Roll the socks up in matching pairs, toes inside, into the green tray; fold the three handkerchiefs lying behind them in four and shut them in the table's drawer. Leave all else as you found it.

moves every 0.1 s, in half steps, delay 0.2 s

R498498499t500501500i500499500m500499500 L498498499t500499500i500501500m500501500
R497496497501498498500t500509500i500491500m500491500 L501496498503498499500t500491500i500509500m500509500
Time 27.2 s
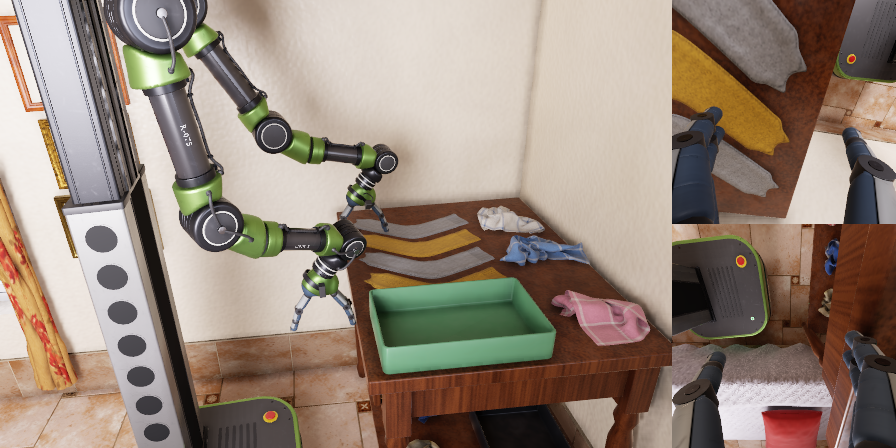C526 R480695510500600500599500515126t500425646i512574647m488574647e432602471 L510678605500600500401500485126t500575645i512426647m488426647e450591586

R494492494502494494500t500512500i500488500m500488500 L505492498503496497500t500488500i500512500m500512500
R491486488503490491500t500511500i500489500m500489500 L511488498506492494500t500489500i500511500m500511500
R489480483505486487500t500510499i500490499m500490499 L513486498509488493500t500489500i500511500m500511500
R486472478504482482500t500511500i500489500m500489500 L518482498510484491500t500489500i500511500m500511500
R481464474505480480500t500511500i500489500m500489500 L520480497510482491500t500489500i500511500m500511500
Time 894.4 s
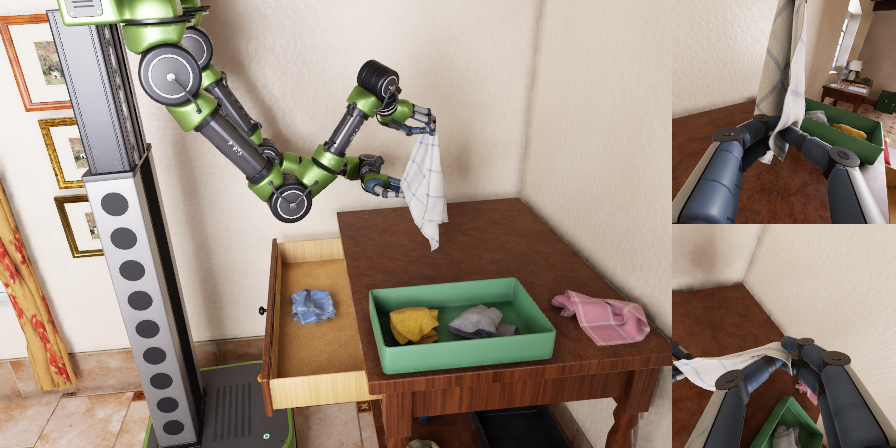C526 R556592573582548532558435450000t500496645i512505647m488501646e463615528 L542646595566508425425496433000t500503641i512496644m488495643e435623630

R507526497454482481500 L471486532506488513500
R507526497454482481500 L473486530506490513500
R507528497454482481500 L472486528506490513500
R504528499454482481500 L474484526506490513500
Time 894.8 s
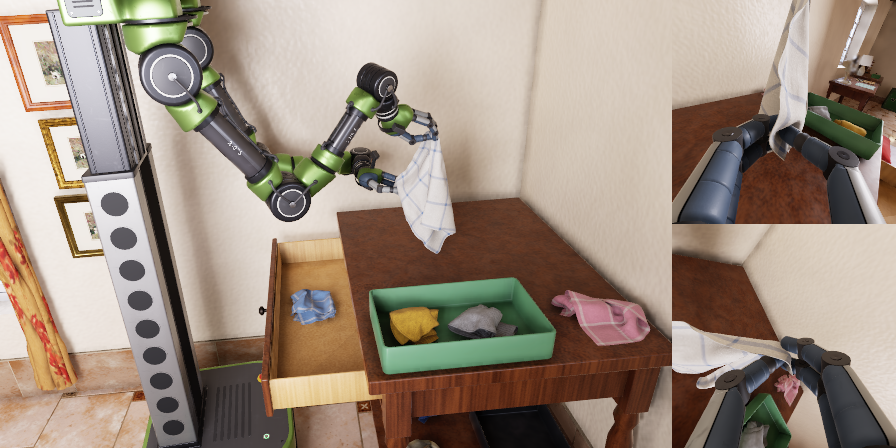C526 R557596573584547529554421472000t500497645i512505647m488501646e462616530 L538644600569515429429494429000t500503641i512496644m488495643e429625630

R504528499455482479500 L472484524506490513500
R502528500455482479500 L472484522506488513500
R502528500455482479500 L473482520506488513500
R502526500454484481500 L473482518506488513500
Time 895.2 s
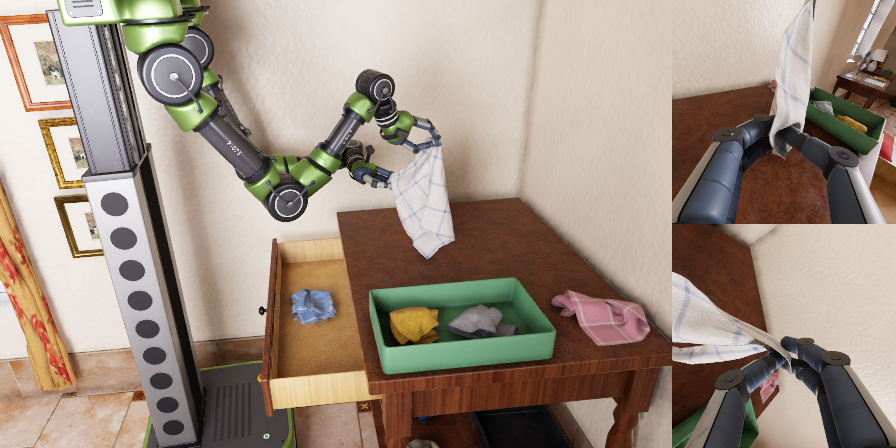C526 R558601572586545526547412498000t500497645i512505647m488501646e459617532 L534642605572522434434491425000t500503641i512496644m488495643e423627629

R502524502455484479500 L474482514506490513500
R502524502455484479500 L474482512506490513500
R502526502455482479500 L474482510506490513500
R502524502454482481500 L474482508506490513500
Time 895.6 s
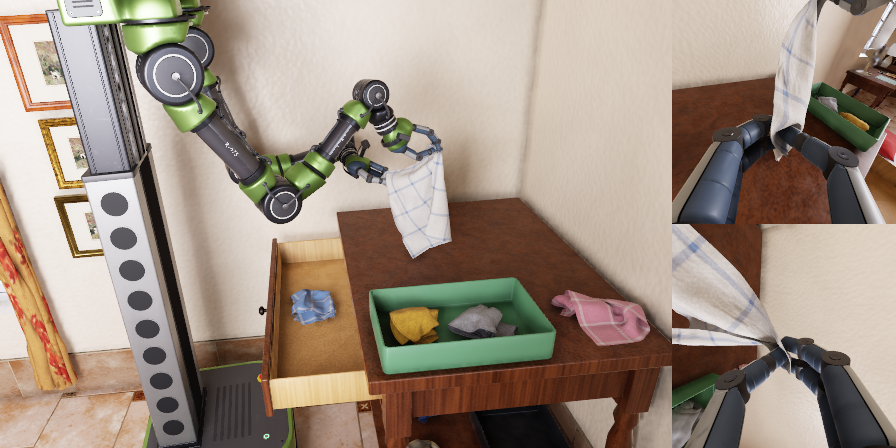C526 R559605573588541524536410524000t500497645i512505647m488501646e455619533 L530640608574530439439489421000t500503641i512496644m488495643e418629628

R500522502454482481500 L475482506506490513500
R500522502454482481500 L475482504506490513500
R498520502455482479500 L475482502506490513500
R498518502457482479500 L476484500506488513500
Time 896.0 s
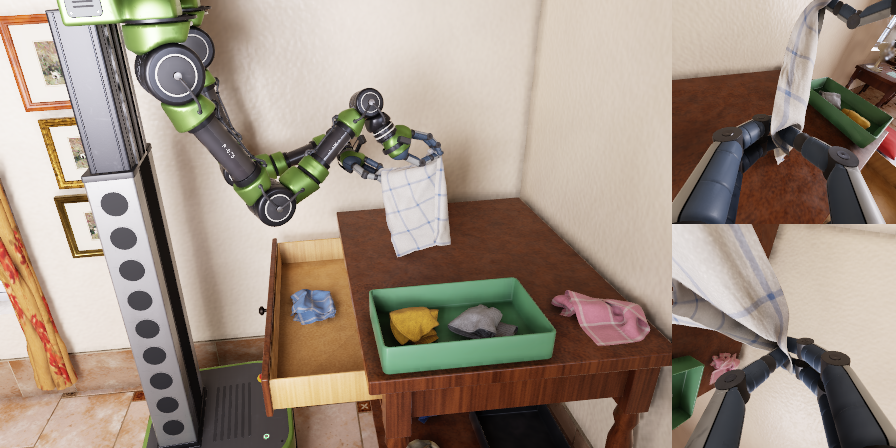C526 R560609573590538523523415548000t500497645i512505647m488501646e451621534 L527638610574537444445488418000t500503641i512496644m488495643e414630627

R498518502457482479500 L478484499506488513500
R498514500458482482500 L478484497506490513500
R498514502465484489500 L479484495506490513500
R498512500476484496500 L479484493508490513500
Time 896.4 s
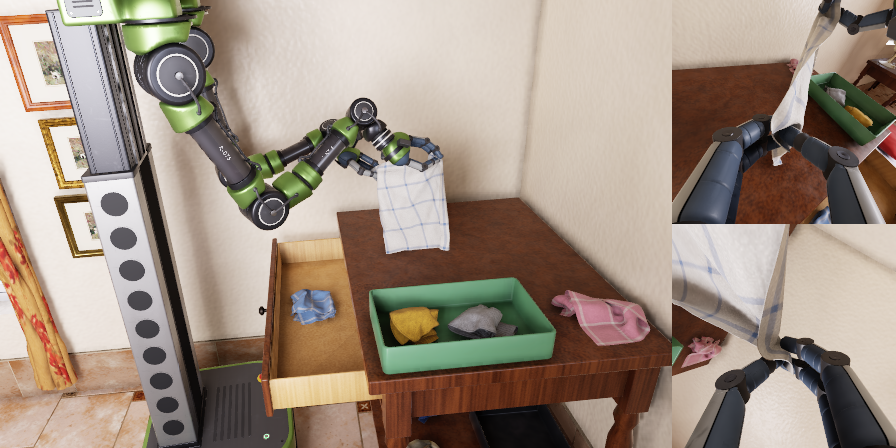C526 R560612574591533523509428568000t500497645i512505647m488501646e447623533 L523636611575544450451487414000t500503641i512496644m488495643e410631626

R498510500486486502500 L477484491508490513500
R498510500491486507500 L477484491506490513500
R498510500493486509500 L475486490506490513500
R498508502493486509500 L475484490506488513500m500516492
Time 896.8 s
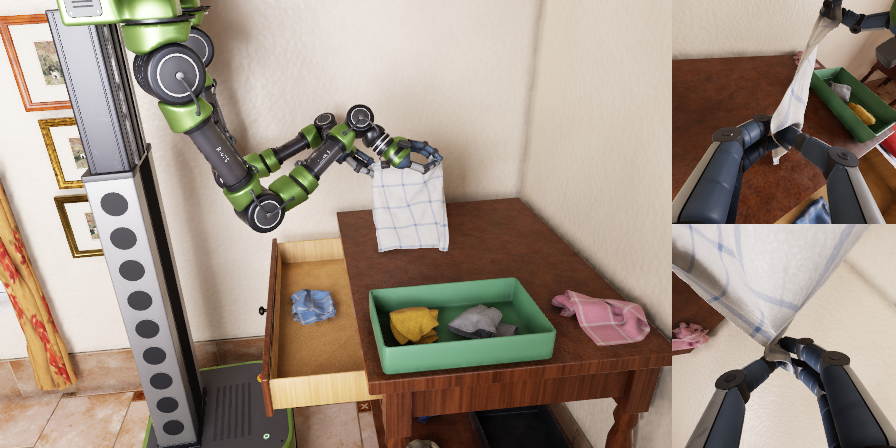C526 R560614574591534526500439579000t500497645i512504647m488501646e444624532 L520634610574552456456487411000t500503641i512496644m488495643e408631625

R496508501492486511500 L475484490506488513500
R495508503492486511500 L475484488506490513500
R493510503492486511500 L476486486506490513500
R493510503494486511500 L474486486506490513500
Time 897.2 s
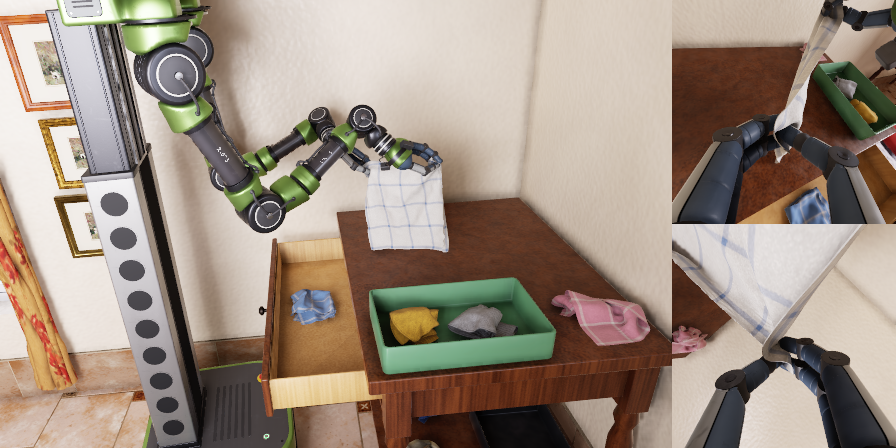C526 R560616575587539531497442582000t500497645i512504647m488501646e445624532 L517632609572558462463487408000t500503641i512496644m488495643e405631623

R493510503494486511500 L474486486506490513500
R493508503495486509500 L474486484506490513500
R493508503493486509500 L474486482506490513500
R491508503493486509500 L472486482506488513500
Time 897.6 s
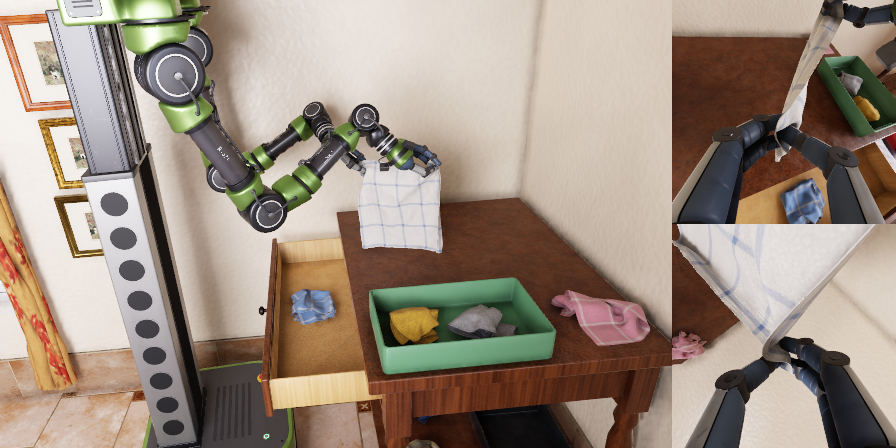C526 R559618575582545536494445583000t500496645i512504647m488501646e446623532 L513630607570564468469488406000t500503641i512496644m488496643e403632622

R491508505492486511500 L473486480506490513500
R489508504492486511500 L472488482508490513500
R489508504492486511500 L473488480508490513500
R489506504494486511500 L473488480506490513500
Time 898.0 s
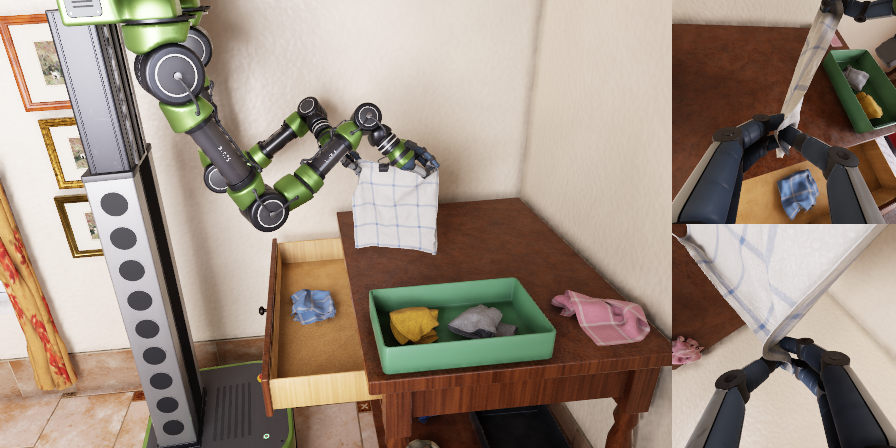C526 R558619576576551540491448585000t500496645i512504647m488501646e448623532 L509628605567570475475489404000t500503641i512496644m488496643e401632622

R489506504495486509500 L471488477506490513500
R489504504495486509500 L471488477506490513500
R487506504493486509500 L471488476506490513500
R487504506492486511500 L472488474506488513500
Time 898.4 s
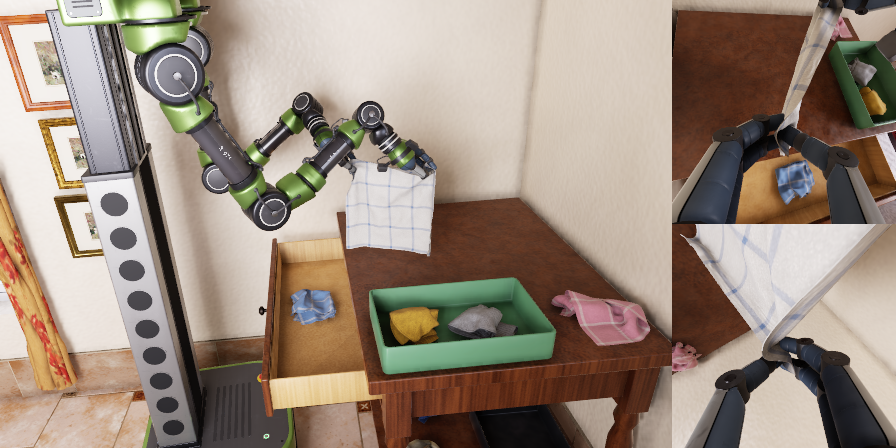C526 R557621577570557543487450586000t500496645i512504647m488501646e449622532 L505626602563576481481491402000t500503641i512496644m488496643e401632621

R487504506492486511500 L472490474506488513500
R487504506492486511500 L472490474506488513500
R485504506492486511500 L472492472506490513500
R485504506494486511500 L472490472506490513500
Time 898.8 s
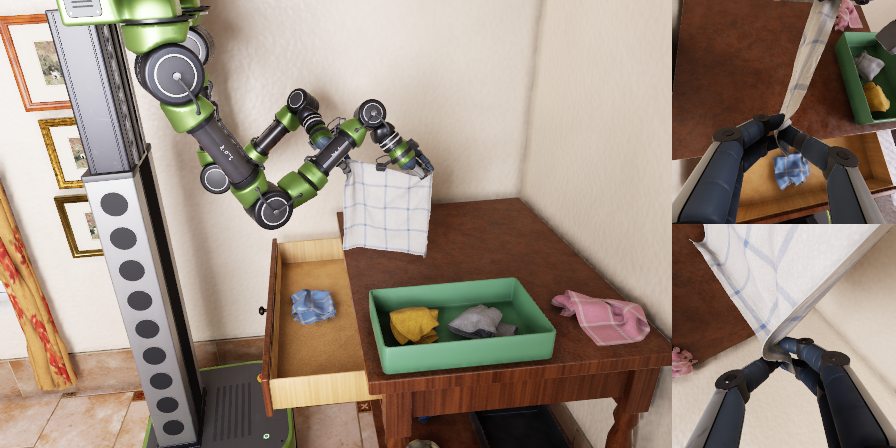C526 R555622578563562546484453587000t500497645i512504647m488501646e450621532 L501625598558580487487493401000t500503641i512496644m488496643e401632621

R483502506495486509500 L472492472506490513500
R483500504495486509500 L474492472506490513500
R485500504493486509500 L476494470506490513500
R485500504495488509500 L476496472504492511500
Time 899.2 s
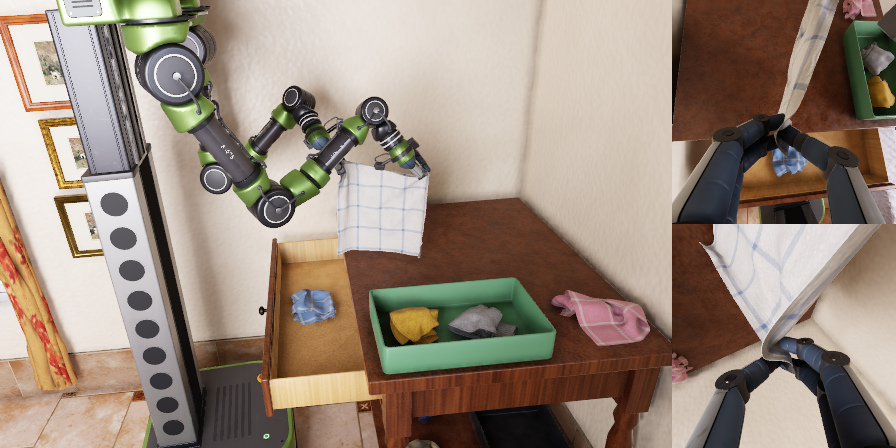C526 R553623579556567548480455587000t500497645i512504647m488501646e452621533 L497624594553585493493496400000t500503641i512496644m488496643e401632620

R487500504495488509500 L478496474504492511500
R488500502495490507500 L479496477505492509500
R488498502495492505500 L483496477505494509500i500518490
R488498500495492505500 L485498480503494507500
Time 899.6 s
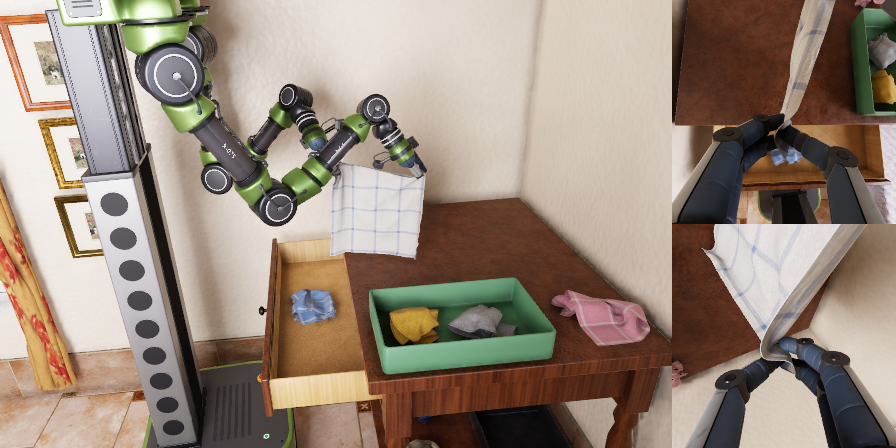C526 R550623580550571549476456587000t500497645i512504647m488501646e453620533 L493624590547588498498499400000t500503641i512496644m488496643e403632619

R490498501 L487498482503496507500
R492498501497494504500 L488498486501496504500
L491498491
hold
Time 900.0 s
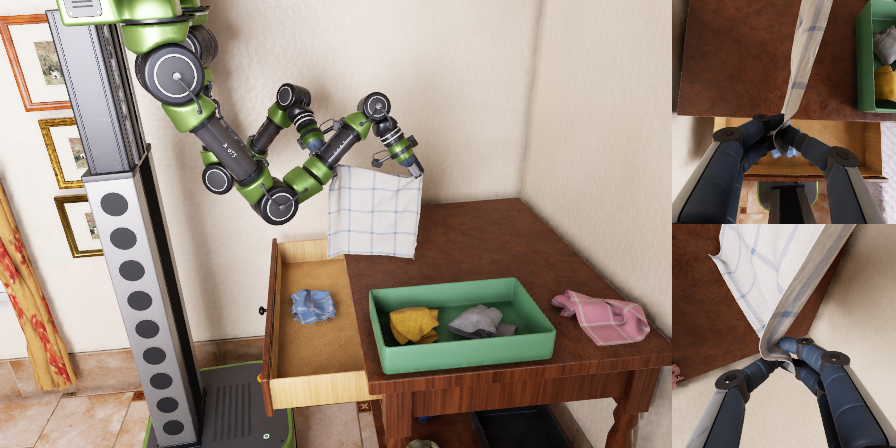C526 R549624580545574550474458587000t500497645i512504647m488501646e454619533 L491623587544590502502501400000t500503641i512496644m488496643e404632619

hold
hold
hold
hold
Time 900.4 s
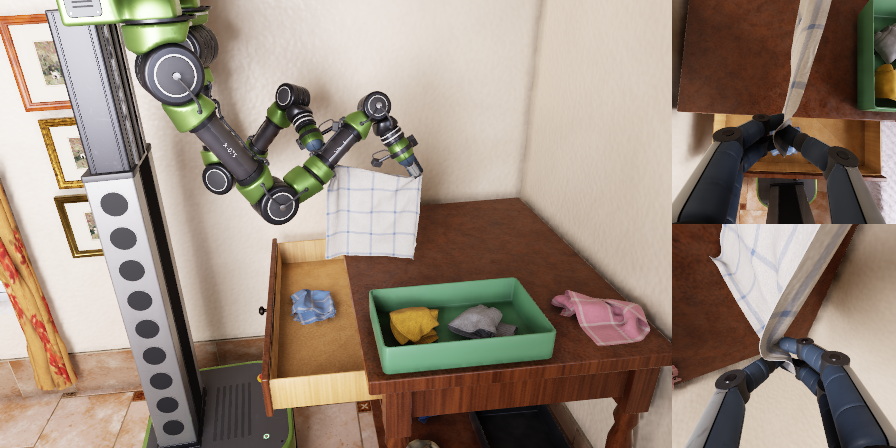C526 R548624580544575550473458587000t500497645i512504647m488501646e454619534 L490623586543590502503501400000t500503641i512496644m488496643e405631618

hold
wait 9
R499502508 L497502506502500500500
R499506518 L496506512502498500500
R500510530 L495510519504498501500
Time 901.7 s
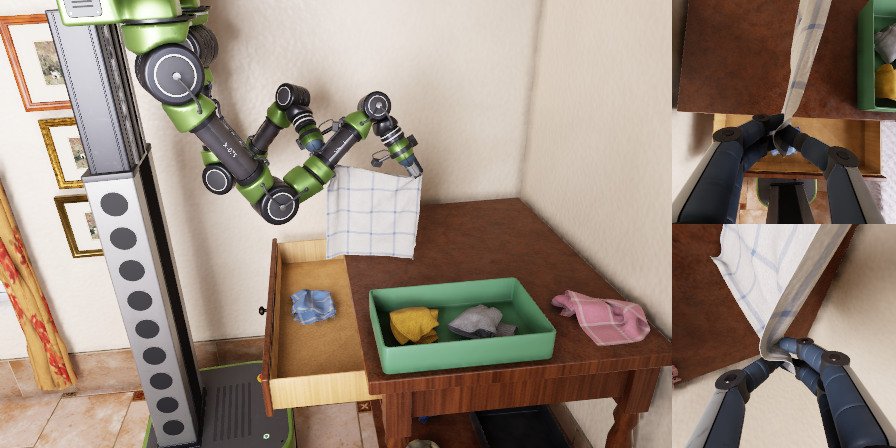C526 R548624580544575550473458587000t500497645i512504647m488501646e454619534 L490623586543590502503501400000t500503641i512496644m488496643e405631618

R500514540500498500500 L494514525504496501500
R501518551 L495520532506496501500
R502524557500498502500 L494524538506496501500
R501528563 L494530544506496501500
